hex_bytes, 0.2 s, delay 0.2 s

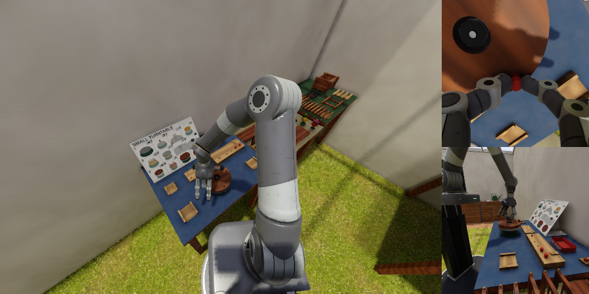R -85 784 414, -1 100 -9, -11 -9 -99, 9, tips 0 -16 174, 30 99 175, 0 16 177, -30 99 175. Base. Camera 1703, 0 75 66, 100 0 0

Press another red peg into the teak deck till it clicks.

7FB8147AA800800800FFF800800800800800800800800800800800800800800800
